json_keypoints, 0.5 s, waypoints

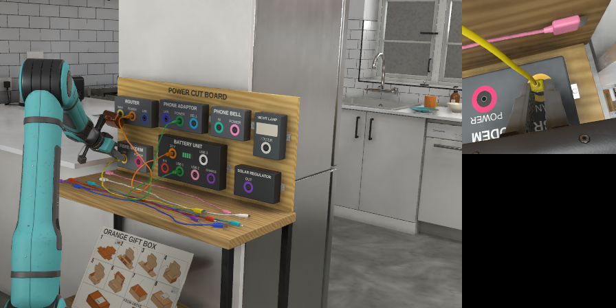R 679 586 73, 81 12 -58, -14 99 0, 13. Camera -526 -1259 545, 68 70 -20, 72 -69 4
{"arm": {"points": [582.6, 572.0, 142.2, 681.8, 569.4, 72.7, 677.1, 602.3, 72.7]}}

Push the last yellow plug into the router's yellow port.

{"arm": {"points": [583.0, 568.8, 142.5, 683.9, 560.8, 73.8, 676.5, 607.4, 73.6]}}
